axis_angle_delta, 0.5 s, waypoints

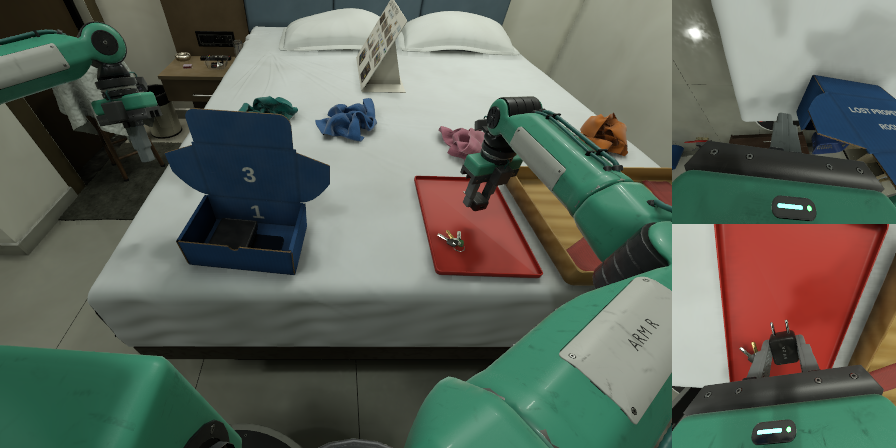R 676 -542 778, 1 0 -100, 34 -94 1, 35. L 649 203 875, -34 -19 -92, 2 -98 19, 0. Base. Camera 99 -236 1262, 70 3 -72, 6 -100 2

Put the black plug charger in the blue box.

right position: -9.2 18.0 3.3; rotation: 0.04 0.00 -1.00 13.5; gripper: 2.5
left position: 0.0 0.0 0.0
base: 0.0 0.0 0.0
